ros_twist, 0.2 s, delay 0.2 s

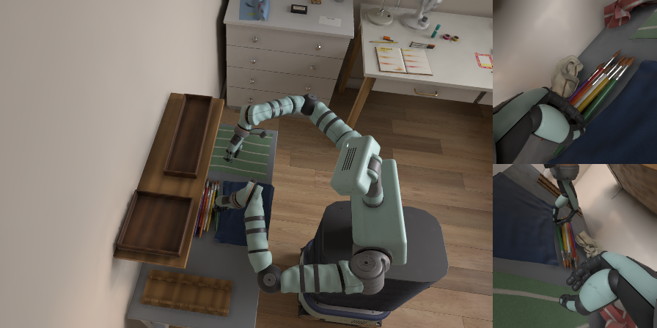R 631 -221 868, 4 5 -100, 59 81 7, 16, tips 13 25 104, 18 53 105, 4 54 106. L 641 -2 831, 5 0 -100, -100 1 -5, 0, tips 13 -36 103, 18 -49 105, 4 -49 105. Base. Camera 523 629 2111, 3 -55 -83, -99 -12 4

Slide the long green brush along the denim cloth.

right_twist: {linear: {x: 0.000, y: 0.000, z: 0.000}, angular: {x: 0.00, y: 0.00, z: 0.00}}
right_gripper: {position: 0.016}
right_thumb: {thumb_x: 0.000, thumb_y: 0.000, thumb_z: 0.000}
right_index: {index_x: 0.000, index_y: 0.000, index_z: 0.000}
right_middle: {middle_x: 0.000, middle_y: 0.000, middle_z: 0.000}
left_twist: {linear: {x: 0.008, y: 0.002, z: 0.002}, angular: {x: 0.00, y: -0.04, z: 0.02}}
left_gripper: {position: 0.000}
left_thumb: {thumb_x: -0.001, thumb_y: 0.025, thumb_z: 0.002}
left_index: {index_x: 0.000, index_y: -0.018, index_z: 0.001}
left_middle: {middle_x: 0.000, middle_y: -0.022, middle_z: 0.001}
cmd_vel: {linear: {x: 0.000, y: 0.000}, angular: {z: 0.00}}
